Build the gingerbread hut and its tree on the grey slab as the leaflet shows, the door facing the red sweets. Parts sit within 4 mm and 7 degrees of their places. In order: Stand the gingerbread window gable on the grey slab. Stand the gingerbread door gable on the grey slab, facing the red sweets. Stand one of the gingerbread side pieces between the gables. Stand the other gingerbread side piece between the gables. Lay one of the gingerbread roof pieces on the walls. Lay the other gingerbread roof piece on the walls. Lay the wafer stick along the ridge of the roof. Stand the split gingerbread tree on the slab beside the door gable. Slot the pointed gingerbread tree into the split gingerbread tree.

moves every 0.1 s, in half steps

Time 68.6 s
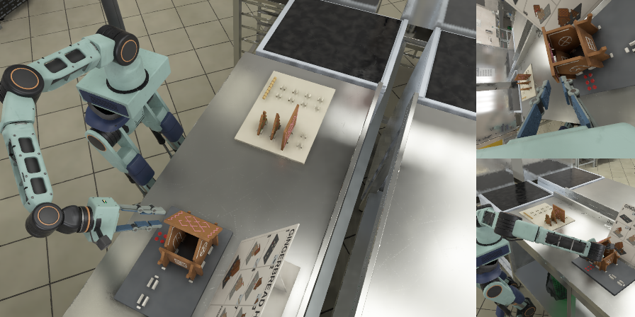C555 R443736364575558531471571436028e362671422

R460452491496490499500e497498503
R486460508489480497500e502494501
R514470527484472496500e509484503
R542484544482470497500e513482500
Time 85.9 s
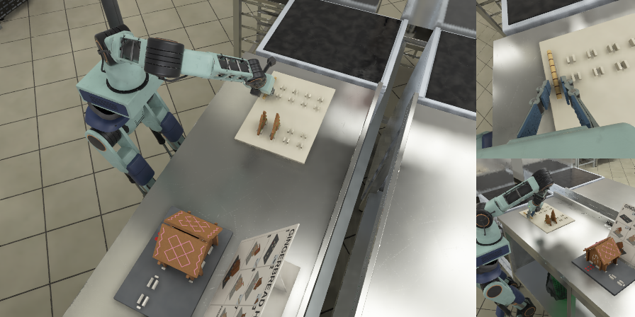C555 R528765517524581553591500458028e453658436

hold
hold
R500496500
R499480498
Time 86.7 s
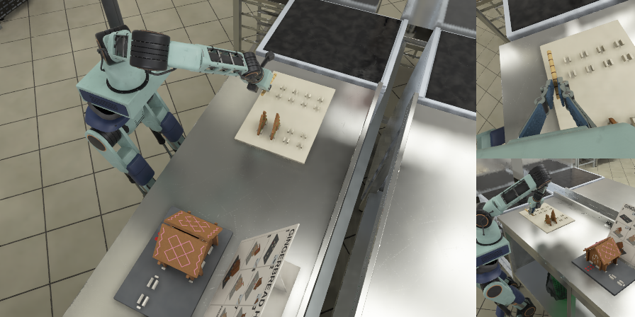C555 R525754510527581551588500453012e444650434

R467458424500522500500e415464480
R465466419500524500500
R464468417502522501500
R462472415502524501500
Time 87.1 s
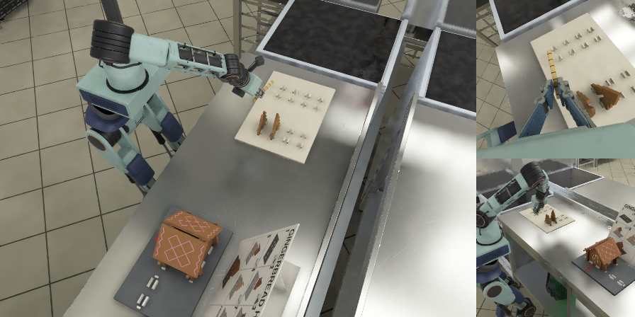C555 R517746493536581546579500438012e424643431

R461476414500524500500e411480496
R461476412500524500500e410484500
R460478408501526502500e414486505
R460480408501526502500e417488508
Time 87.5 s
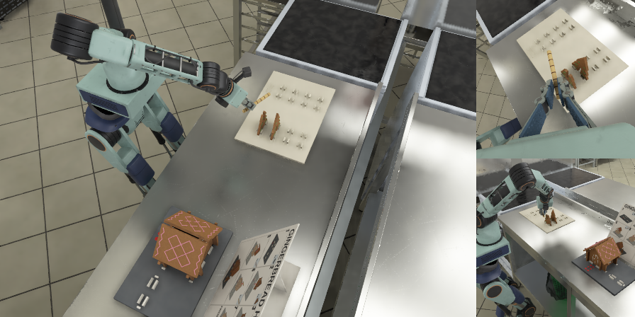C555 R508740473544581538565500424012e404638431

R457480406500526500500e420490512
R458482408500526500500e426492516
R459484406500528500500e432494518
R458482404500528500500e437494521
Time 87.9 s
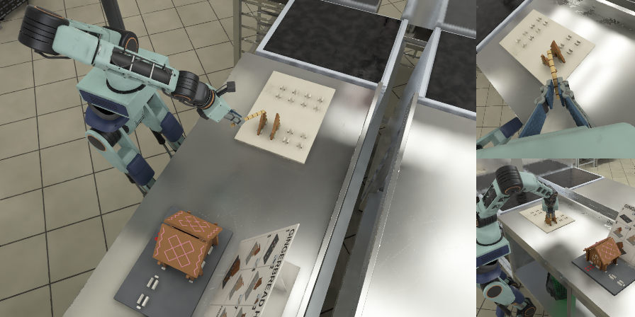C555 R499736452551581528548500412012e386637434

R458484404501526502500e446494521
R458484404501528502500e450496521
R458484402498528501500e454496522
R456484405498526501500e463496522
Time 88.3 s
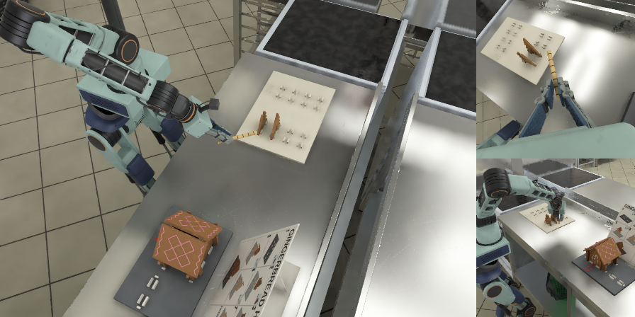C555 R490733433555581519531501405012e374636439

R456484405500528500500e468496520
R459486406500528500500e476496518
R460486408498526501500e481496514
R458486408499526502500e485496513
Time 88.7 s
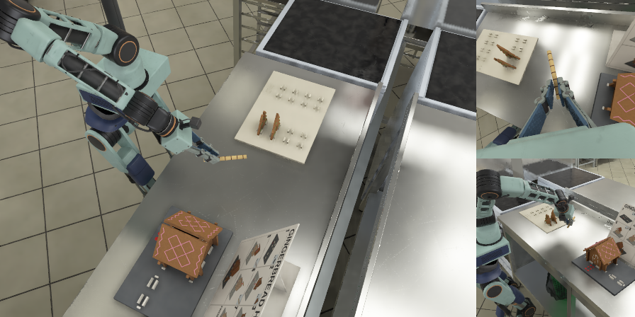C555 R481729412558581507510501401012e368636443

R458486410501526502500
R461488412500526500500
R461488414498526501500
R462488415498524501500e498500501
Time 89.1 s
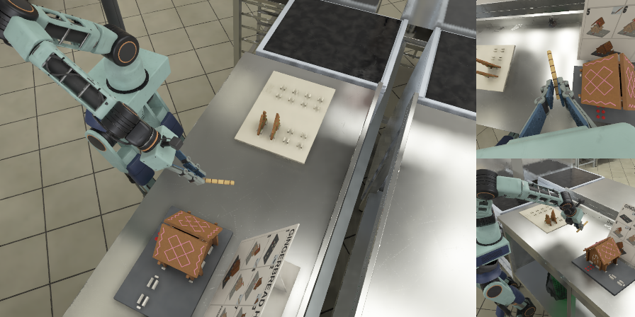C555 R472726392558581495491501400011e367635444

R462488417500524500500e497506497
R462492417500524500500e503504495
R464492421498524501500e506500494
R467494424498522501500e508502491
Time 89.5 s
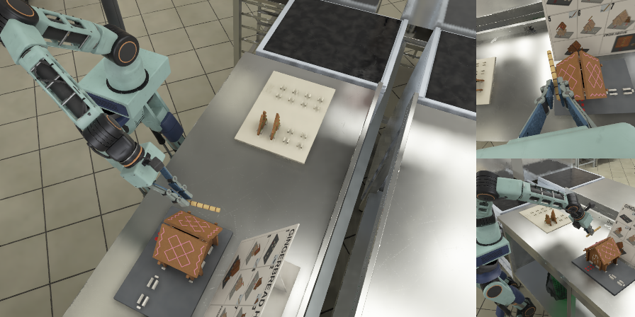C555 R462723371556581484470501404011e367636443

R468498428498520501500e510504491
R474504443498518501500e510506491
R482508462498512501500
R490508482
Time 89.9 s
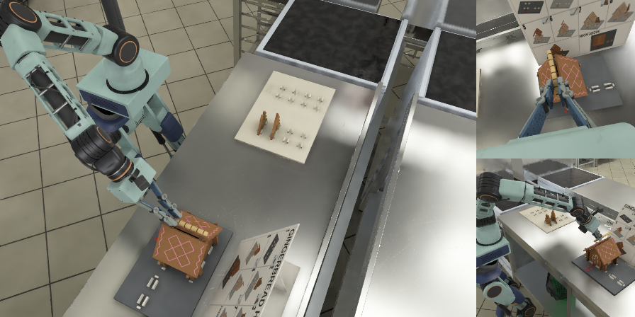C555 R456724358553581477459501409011e368638440

R498504494500502500500
R500502500
hold
hold
hold
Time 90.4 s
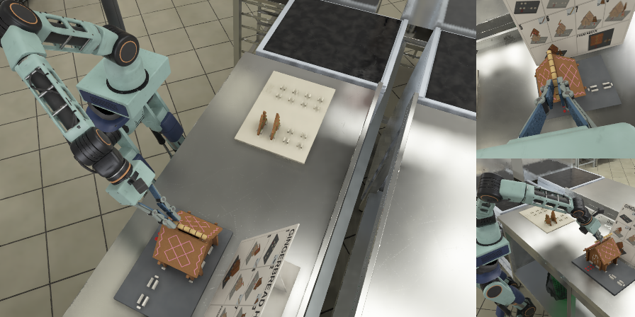C555 R456725358553581476458501409011e368638440

hold
R500510500
R501520502
R501524502500498500500
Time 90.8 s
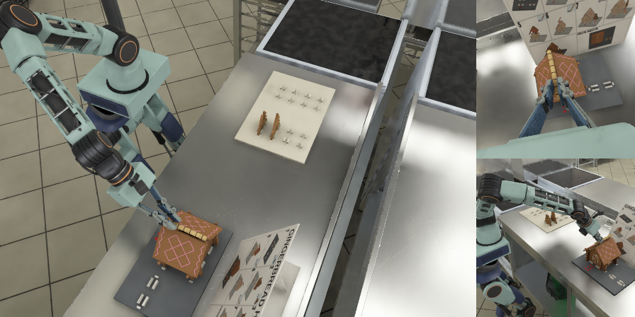C555 R456728358553581476458501409011e368639439

R500520500
R500512500
R500506500
hold
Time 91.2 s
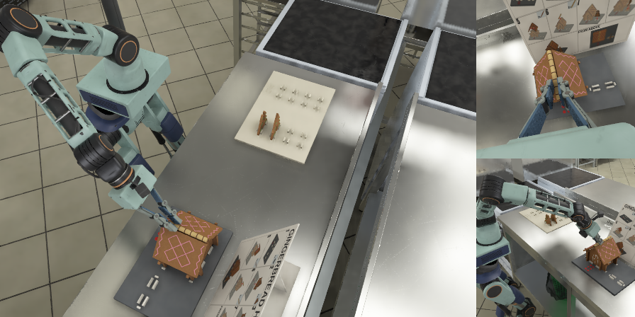C555 R456730358553581477459501409011e368640438

hold
hold
R500500500500500500516
hold
hold
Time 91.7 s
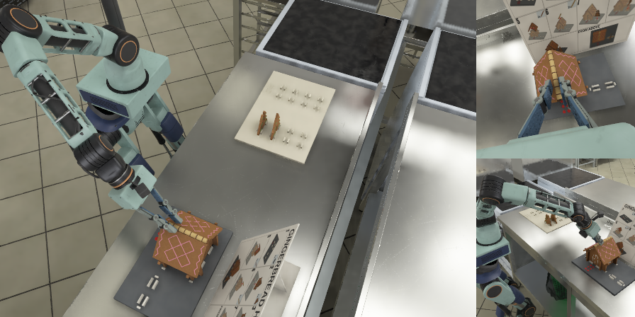C555 R456730358553581477459501409024e368640438

hold
hold
hold
R495492506
R490476516500496500500
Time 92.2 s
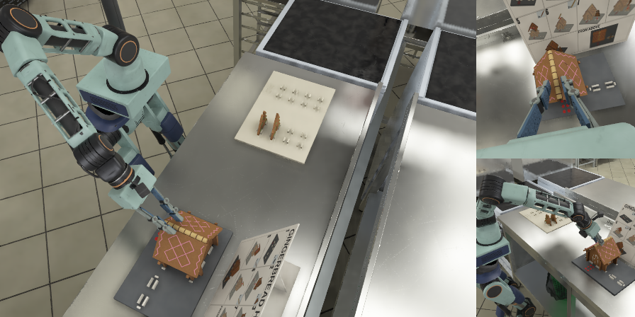C555 R456729358553581477459501409028e368640439

R496470537500488500500
R517474562500476500500e476496516
R535484579500466500500
R542494583500462500500
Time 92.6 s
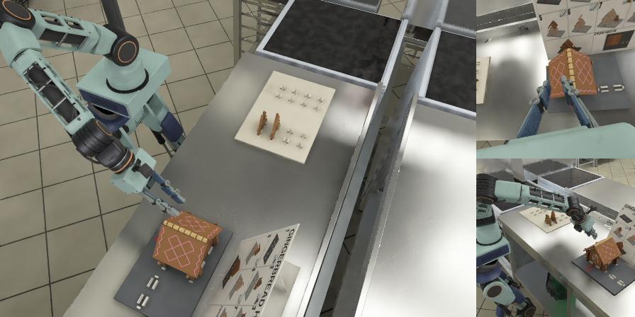C555 R459724371556581485474500403028e364638442

R548500584502462499500
R550502583502462499500e497518484
R552504580502462499500e500522479
R552508582502462499500e508520477
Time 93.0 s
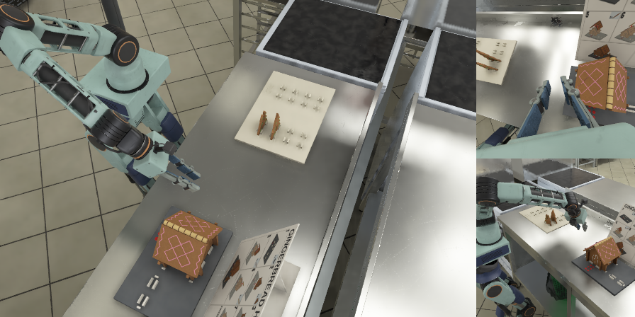C555 R468724387558582500500500400028e364641440

R554508582499462498500e516516476
R555510584499462498500e521516473
R553508580502462499500e528518469
R553510580502462499500e536520466
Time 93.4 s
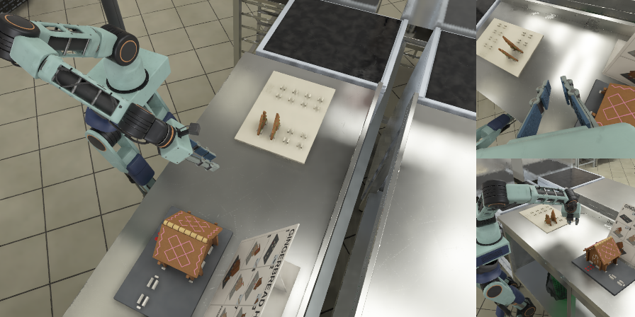C555 R480726405556581516528500404028e369644434

R554512582502462499500e540520467
R555512584500464500500e546520465
R555512584500464500500
R554514582500464500500
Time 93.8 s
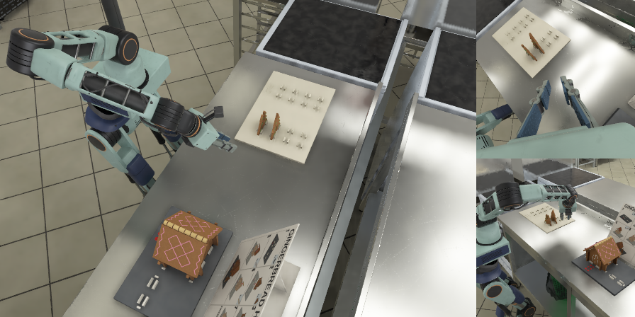C555 R493729425548581533557500418028e379648427

R554518582502464499500e565524468
R553518580501466498500e566528470
R550518575499468498500e568526475
R545520574500470500500e571524480
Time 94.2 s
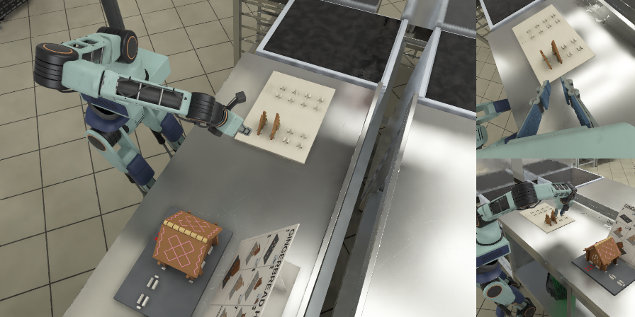C555 R505733443538581545577500436028e395653421

R545524572500472500500e573524484
R544526568500474500500
R538528564500478500500
R535534560499482498500
